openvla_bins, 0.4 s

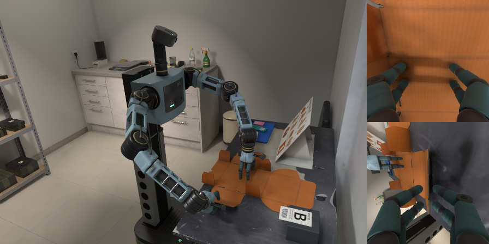R 132 350 1163, 42 25 87, -24 96 -16, 17, tips 19 -17 131, 19 16 131, -19 16 131, -19 -16 132. L 338 266 1401, 7 91 41, -48 39 -78, 79, tips 18 47 131, 19 -48 131, -19 -48 131, -19 52 131. Base. Camera 856, -7 -91 -41

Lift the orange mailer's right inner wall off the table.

145 117 157 137 129 124 39 128 128 128 128 128 128 128 128 128 128 128 128 128 128 128 128 128 128 177 128 128 128 128 129 127 128 128 128 128 123 128 128 128 128
